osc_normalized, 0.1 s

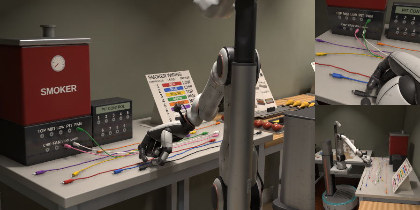R 512 -89 19, 1 52 -85, 100 -3 -1, 9, tips 24 45 155, 25 89 157, 9 62 105, -14 57 94, -30 56 84. Base. Camera -614 939 522, 71 -68 -18, -69 -72 0

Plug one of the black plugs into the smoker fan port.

[0.011, 0.009, -0.003, 0.000, 0.000, 0.000, 0.87, 0.000, 0.000, 0.000, 0.000, 0.000, 0.000, 0.000, 0.000, 0.000, 0.000, 0.000, 0.000, 0.000, 0.000, 0.000, 0.000, 0.000, 0.000]
